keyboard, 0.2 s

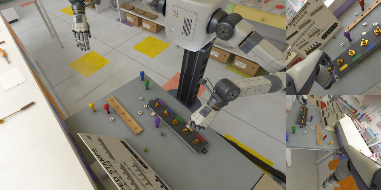R -327 526 826, 0 100 0, 7 0 -100, 96, tips 15 -12 123, 21 106 124, 4 106 125, -13 107 122, -28 104 102. L 206 711 391, 1 100 0, 84 0 55, 3, tips 18 -33 106, 18 -58 109, 7 -44 64, -10 -41 58, -22 -41 52. Base. Camera 1638, -4 77 63, 100 5 0

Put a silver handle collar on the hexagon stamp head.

L> a35 w22 x3
